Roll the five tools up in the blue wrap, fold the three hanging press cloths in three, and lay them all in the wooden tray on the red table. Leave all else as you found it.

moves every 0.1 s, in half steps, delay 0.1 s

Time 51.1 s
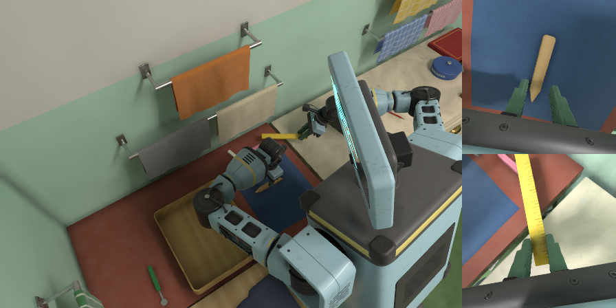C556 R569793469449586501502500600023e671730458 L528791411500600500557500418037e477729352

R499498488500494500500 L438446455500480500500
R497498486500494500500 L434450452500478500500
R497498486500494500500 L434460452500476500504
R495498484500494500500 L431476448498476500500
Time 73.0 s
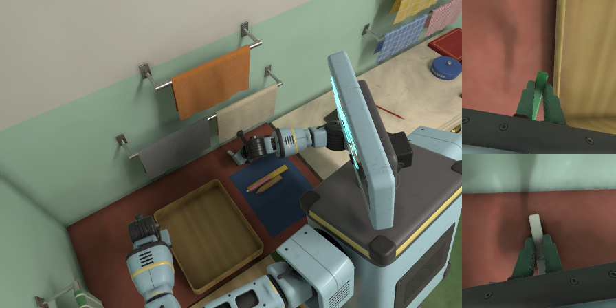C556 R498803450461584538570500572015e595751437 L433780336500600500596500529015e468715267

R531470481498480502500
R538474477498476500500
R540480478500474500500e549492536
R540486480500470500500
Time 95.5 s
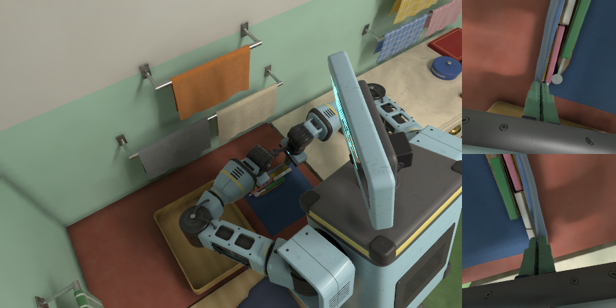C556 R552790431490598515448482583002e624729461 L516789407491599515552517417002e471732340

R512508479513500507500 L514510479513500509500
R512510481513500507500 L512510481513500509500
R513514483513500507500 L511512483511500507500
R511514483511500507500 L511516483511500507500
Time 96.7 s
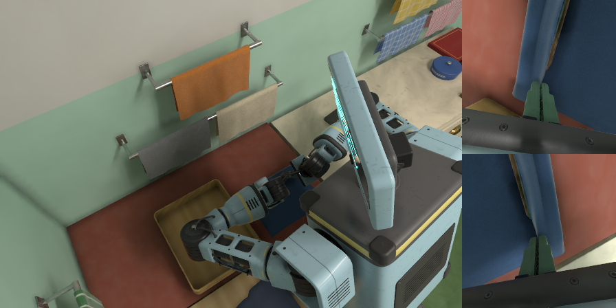C556 R557798423478591536452458577002e622737458 L521798399478591536548542423002e471740333

hold
hold
R500500500500500498514 L498500500500500502514
R500500502500500498520 L498500500500500502520
hold
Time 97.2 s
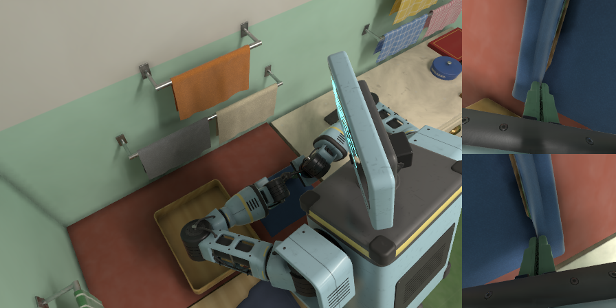C556 R557798423478591536452458577008e622738458 L521798399477591536548542423005e471741334

hold
hold
L500500500500500498503
R500492498496500496500 L502492498496500496500
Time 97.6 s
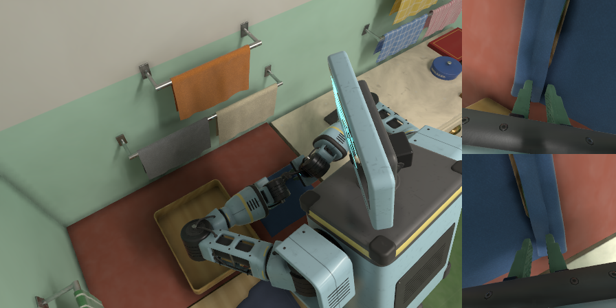C556 R557798423478591536452458577022e622738458 L521798399477590536548543423022e471741334

R501484494492500495507 L503484494492500495505
R505478492487500493500 L505478492487500493500
R507478487485500489500 L507478489485500491500
R509482485485500489500 L509482487485500489500
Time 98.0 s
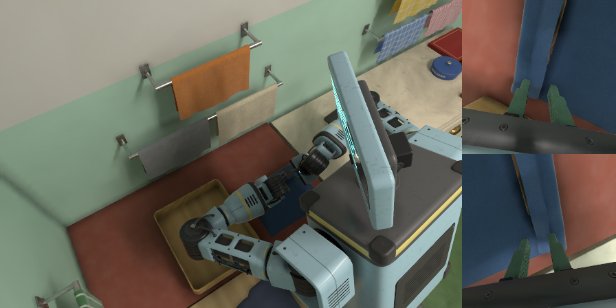C556 R558795422481593531450464579029e622736459 L522795397480593530550536421030e470739334

R511486483485500489500 L511486483485500489500
R512488481485500491500 L510488481485500489500
R514490479485500491500e502492504 L512490481485500489500
R518494474485500489500e500494502 L514492479485500491500
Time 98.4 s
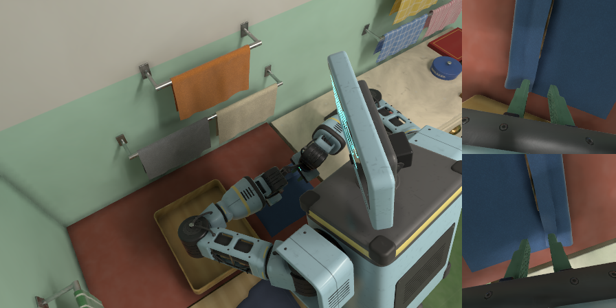C556 R560792418488597520448477582029e622734459 L524792394488597519552523418030e470736335

R518494472485500491500 L516494479485500491500
R514496477487500493500 L512496481489500493500
R511500483492500495500 L509500485492500495500
R505500492
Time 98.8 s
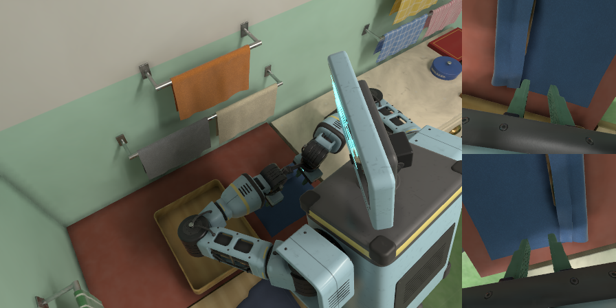C556 R564790412495600508447490584029e623734459 L527791389495599509553510416030e470736335

hold
hold
R503506492 L505504494
R509510485498500498503 L511510483498500500500
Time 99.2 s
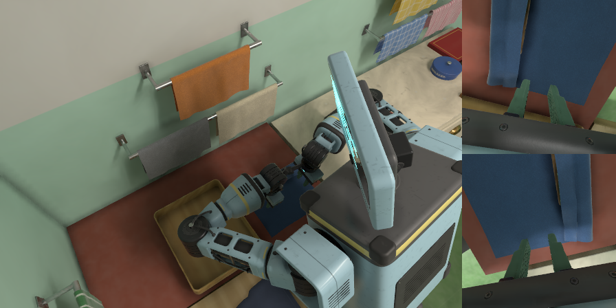C556 R564791411496600507447491584029e623735459 L528791388495600507553509416030e470736335

R514516477 L516516475496500498500
R518520472496500498500 L520520470496500496503e500508496
R520522470496500498500 L521522468e499510494
R520522470496500498500 L520520470498500498500
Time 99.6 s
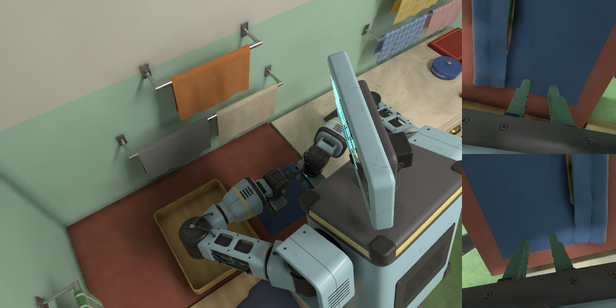C556 R567794407497600505447494584032e622737458 L531794383497600505553506415033e470738334

R520520470496500498500 L519520468496500498500
R519522468496500496500 L519522468496500496500
R519522468496500498500 L521522468496502496500
R518520470496500498500 L519520468496500498500
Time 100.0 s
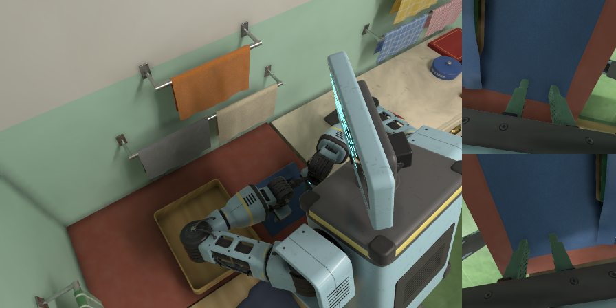C556 R572799399499600502447498585032e622743456 L536799375499600502553503415033e471743332

R514516477 L516516477496500498500
R511512485498500498500 L511512485
R505506494 L505506492
R502500498
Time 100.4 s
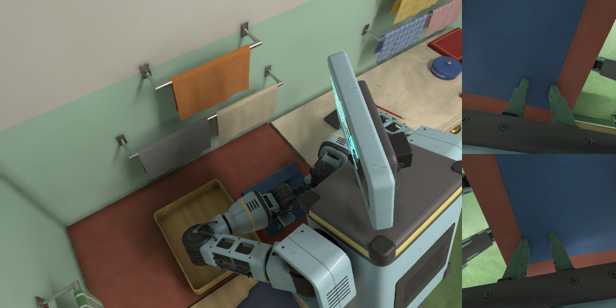C556 R575802395500600500447500585032e622746455 L539802371500600500553500415033e472745331

hold
R500500500 L500500500
hold
R500502500 L500502500
R500506500 L500506500
R500508500 L500508500
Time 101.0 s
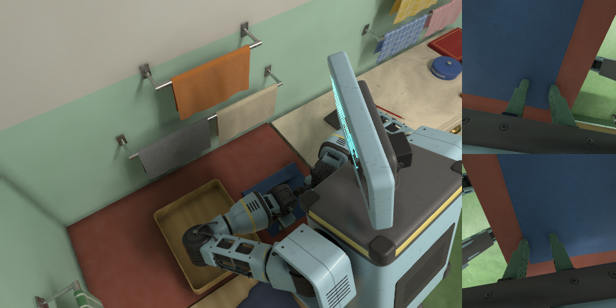C556 R575803394500600500447500585032e622746455 L539803371500600500553500415033e472745331

R500510500 L500510500500498500500
R500508500 L500508500
R500506500 L500506500
hold
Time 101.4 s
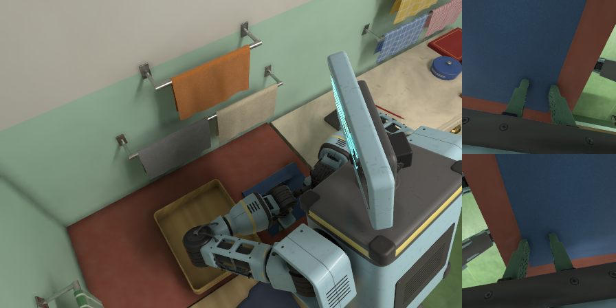C556 R575805394500600500447500585032e623747454 L539804371500600500553500415033e472746330

hold
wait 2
R500504500 L500504500
R500506500 L500506500
R500506500 L500506500
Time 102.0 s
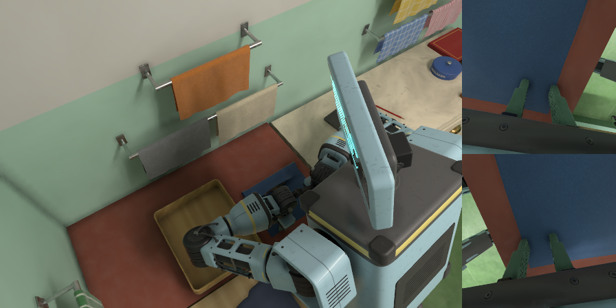C556 R575805394500600500447500585032e623747454 L539805371500600500553500415033e472746330

hold
hold
R500506502500500500497 L498506500500500500496
L498506502
R498506504500502500492 L496504504500500500495
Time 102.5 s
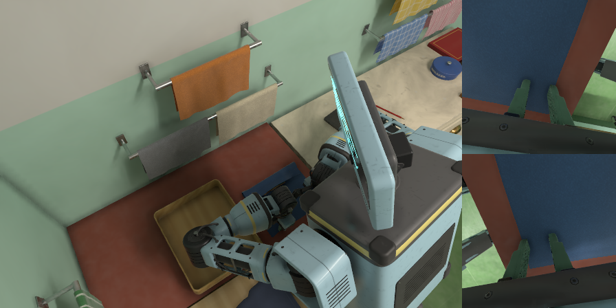C556 R575805394500600500446500584029e623747454 L539805371500600500553500415029e472746330

R497504506 L497504506
R497504506500500500496 L497504506500500500496
R497506506 L494506505
R497506506500500500496 L494504505500500500495
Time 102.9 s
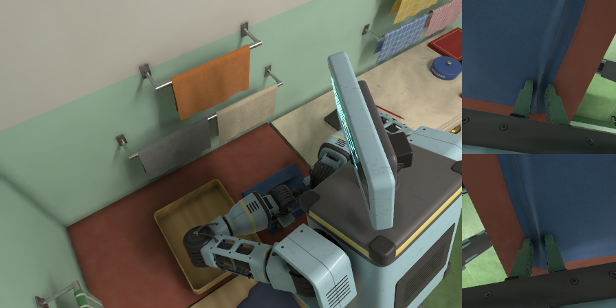C556 R574805395500600500447500585020e623747454 L538805372500600500553500415020e472746330

R497504506 L495504506
R497504508502500500495 L497504506500500500496
R497506508 L497506506
R497506506500500500494 L495504506500500502494
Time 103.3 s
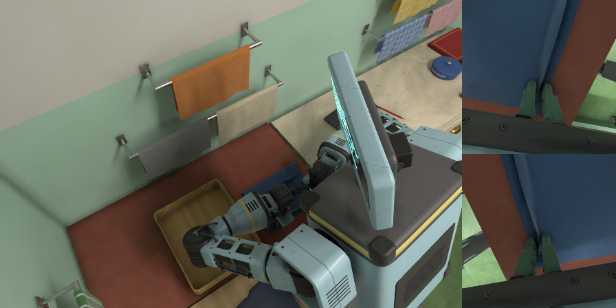C556 R574805396500600500447500585011e623747455 L538805373501600500553500415012e472746330

R495506508500502500494 L493504509500500502494
R495504508
hold
R498506502 L496506502
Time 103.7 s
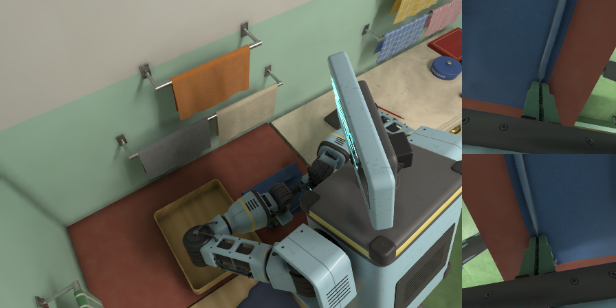C556 R573805397500600500447500585002e624746455 L537805374500600500553500415003e472746331

R500506502
hold
hold
L498504502
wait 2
R500496502 L496496502
R498486504 L496484502
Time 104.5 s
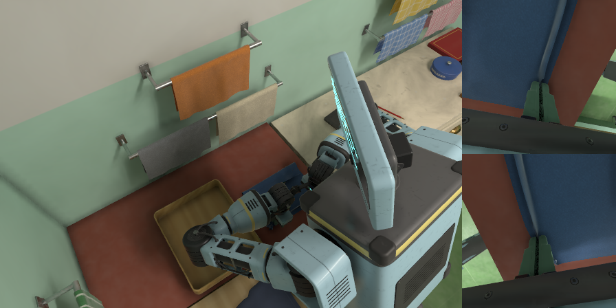C556 R573805397500600500447500585002e624746455 L537805374500600500553500415002e472745331

R497472506500498500500 L496472504
R497464506 L494464505
R497462506 L495462506
R495462508 L495464508
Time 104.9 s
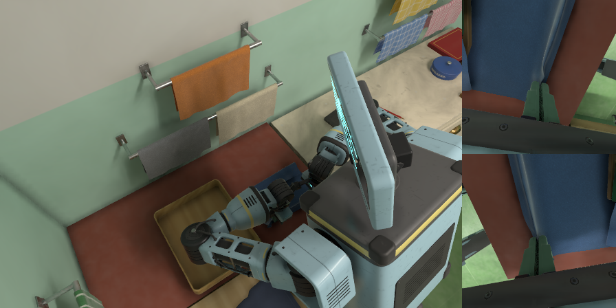C556 R572798399500600500446500584002e623743456 L536797375500600500553500415002e471742332

R493464513 L493464513
R491466515 L491464515
R489468517 L489466517
R488468519 L488468519
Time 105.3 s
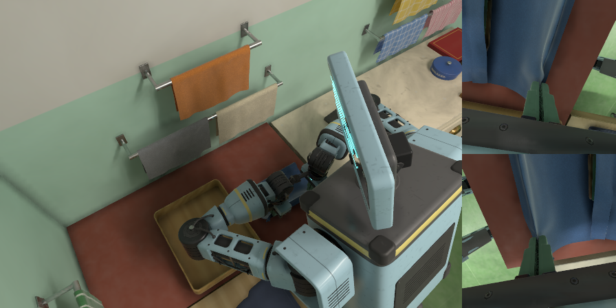C556 R571791401500600500447500584002e622739458 L534790377500600500553500415002e470738334

R486470521 L486470521
R486474521 L486472523
R484476523 L486474525
R484476525 L484476525
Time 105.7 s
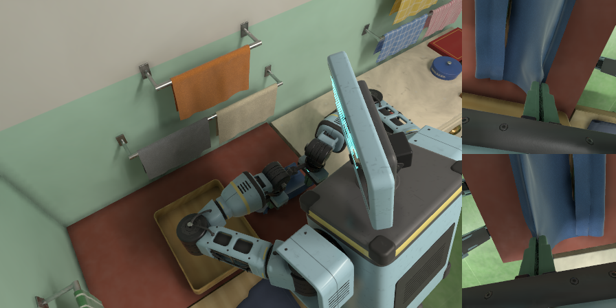C556 R567783407500600500447500585002e622733460 L531783383500600500553500415002e469733336

R482478528 L482478528
R482482528 L482482528
R486488523 L484488523
R489492517 L489492517
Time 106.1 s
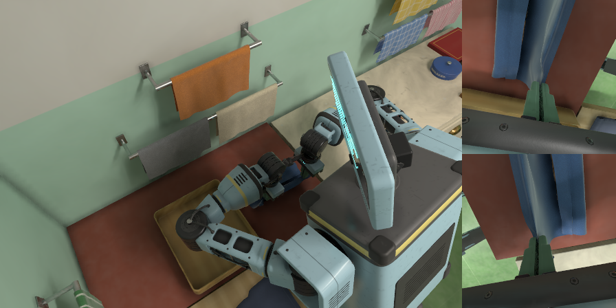C556 R564780412500600500447500585002e623731461 L527779388499600500553500415002e469731337

R495496508 L495496508
L498498502
R500500500
hold
hold
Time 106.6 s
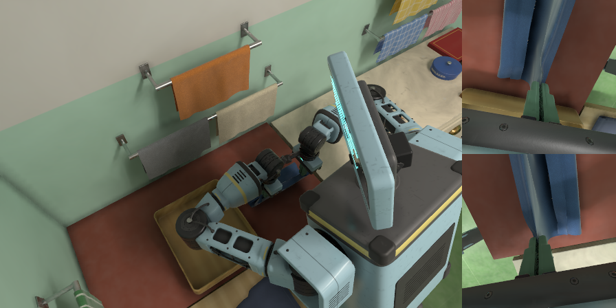C556 R563779414500600500447500585002e623730461 L526778390499600500553500415002e469730338

hold
hold
R495494506 L497494506
R491486515 L491488515500500498500
R486482521e498480504 L486484521
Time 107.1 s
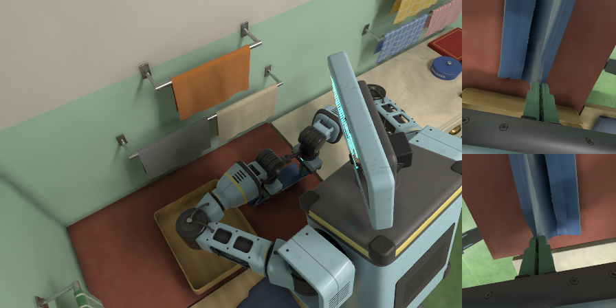C556 R563778414500600500447500584002e623730461 L526778390499600500553500415002e469730338

R482482528 L484484527
R480486530 L482486530502500500500
R480492530 L480492530
R481498532 L479498532
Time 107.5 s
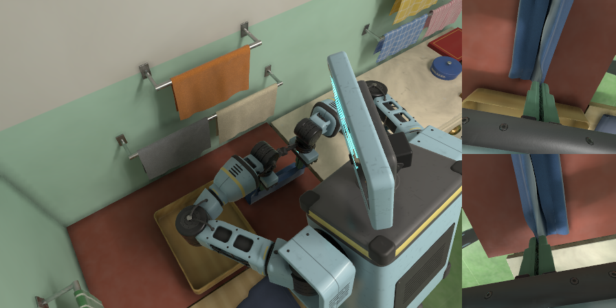C556 R558774421500600500447500585002e623726462 L522774397500600500553500415002e469727340

R479502532502502500500 L479502532e505492512
R479508534 L479508532e505492510
R479510532 L479512534
R481514532 L481514532
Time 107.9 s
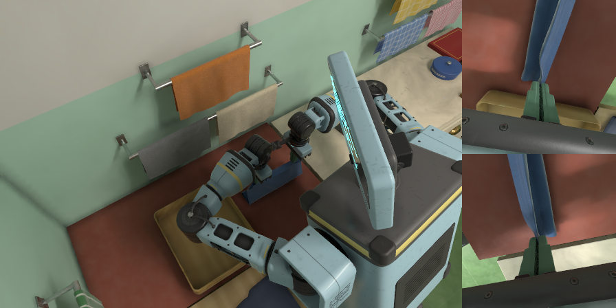C556 R554775428500600500447500585002e622725461 L517775404500600500553500415002e471726342

R480516530 L480514530
R480518528 L482516528
R482520526 L484522527
R484524525 L484526525
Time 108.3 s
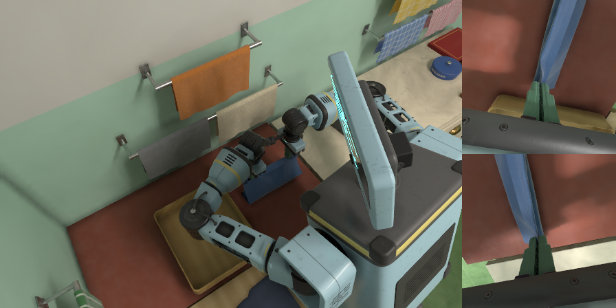C556 R550778434500600501447500585002e621726461 L514778410500600500553500415002e472727344

R486528525 L482528524
R486532523 L486532521
R488532519 L490532519
R489534515 L489532517
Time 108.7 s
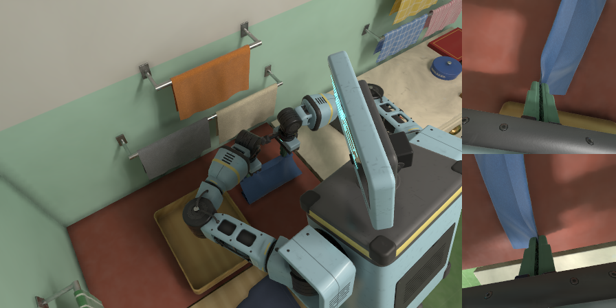C556 R546785440500600501447500585002e620730460 L510786416500600500553500415002e474730347

R489534515 L489534515
R491536513 L493538511
R493538511 L495538510
R495538508 L495538508
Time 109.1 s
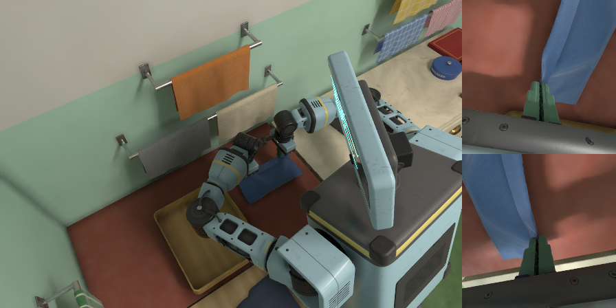C556 R544793443500600501447500585002e619733458 L508793419500600500553500415002e476734348

R497536506 L495536506
R498530504e498508498 L496530504
R498520502 L498520502
L500510500
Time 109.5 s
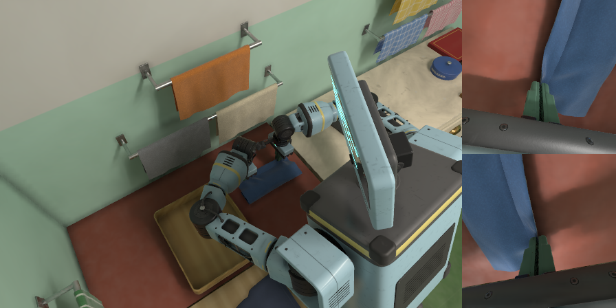C556 R544800444501600501447500585002e618736458 L507800420500600500553500415002e477736349

R500502500
hold
hold
R500504500498500500500 L500504500
R498506502498498500514 L500508502498498498513
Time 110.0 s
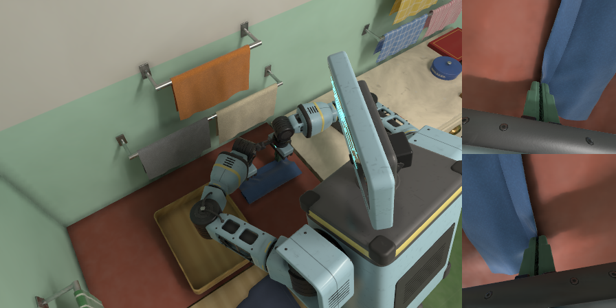C556 R544801445500600501447499585002e618736458 L507801421500600501553501415002e478737349

R498506504 L498508502
R498506502500500500510 L498504504500500500518
R498502502 L498500502
R498494502 L498494502
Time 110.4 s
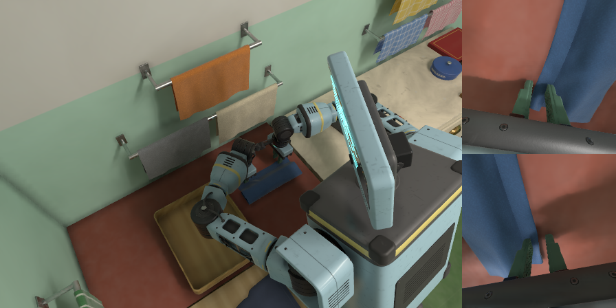C556 R543803445500600500447500585022e618737457 L507803421501600500554500416021e478738349

R498482502 L498482502
R500472504500500500503 L500472502500500500509
R509470507498502502500 L504472500
R519474508496506504503 L510476499500500500511
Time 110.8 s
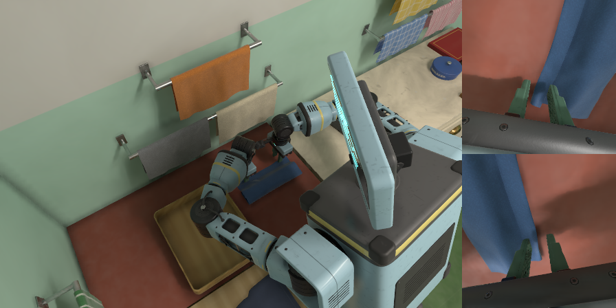C556 R543799446500600500447500585025e618735458 L507799421501600500554500416031e478736349

R529472514497508506500 L516474499
R538466517497508506500 L524472498500500500510
R542468518495510508500 L528480498
R544472518493510509505 L528488496498500500507
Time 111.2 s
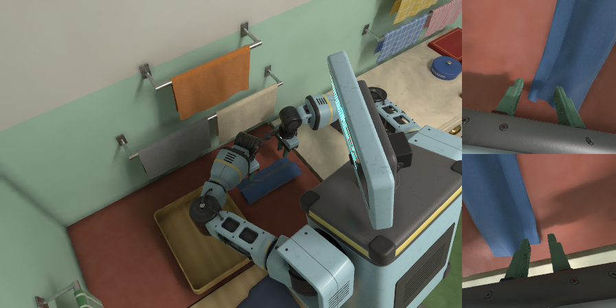C556 R549792448496600498451500587028e627733461 L510793421500600500554500416052e477734350

R544476520493510511500 L530494495
R546478520495510510500e569484506 L534498495500500500508
R548480518495510510500 L536502495
R548480518495508512504 L536502495500500500507
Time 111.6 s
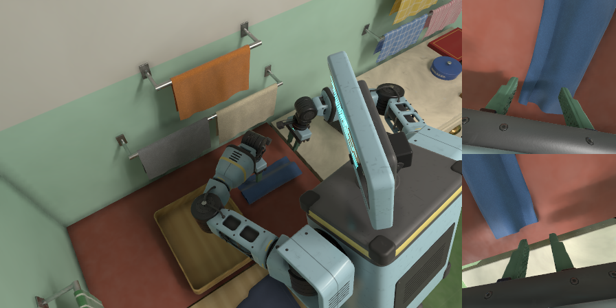C556 R560786453486599494459500591033e646729463 L518792420500600500554500416067e479734353

R550482518493508513500 L540504493
R552482520493510513500 L541502492500500500507
R554486519495510514500 L543504492
R552490518495510514503 L543506492500500500503
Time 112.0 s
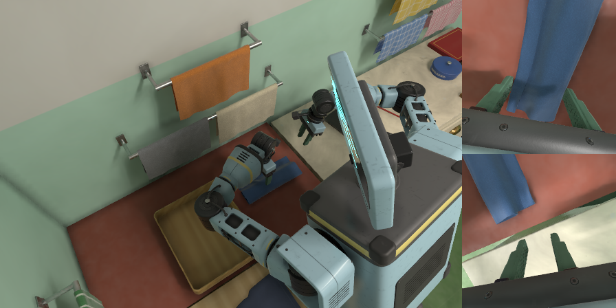C556 R572782457476597491466500594037e664727460 L527792418500600500554500416081e482735355

R541494514495508510500 L536506493
R529496510497504508500 L524504496
R514498505498502504500 L510502497
L504502500
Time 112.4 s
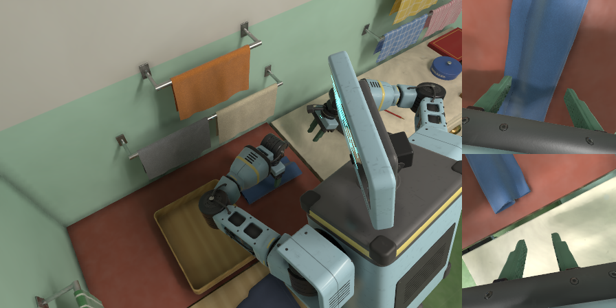C556 R580781460468594490470500595040e673726458 L534793417500600500554500416084e484736357

hold
L500500500
hold
L500504498
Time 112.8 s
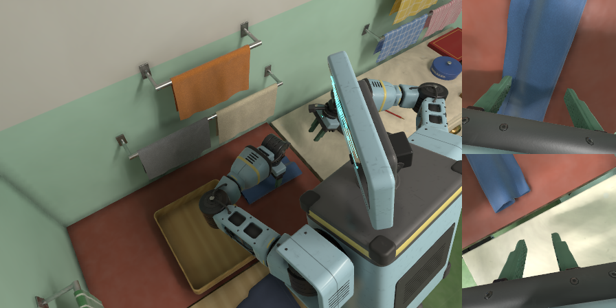C556 R580781460468594490470500596040e674725457 L534793417500600500554500416084e484737357

L500512498500500500495
L502520498
L502524498500498500494
L500524498
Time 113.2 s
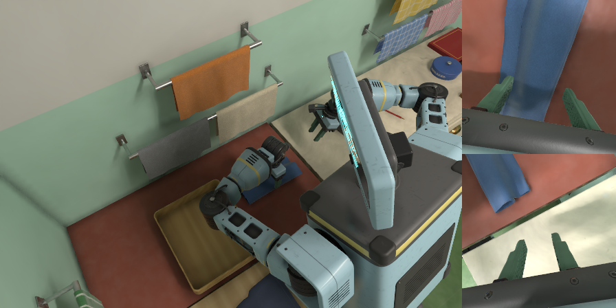C556 R580781460468594490470500596040e674726457 L534797416500600500554500416077e484739356

L500524498
L500524498
L500524500
L500520500
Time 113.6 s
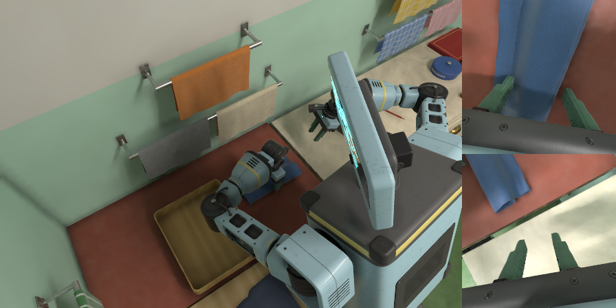C556 R580781460468594490470500595040e674725457 L534803416500600500554500416077e485741356

L500514500
hold
hold
hold
L500500500500500502496
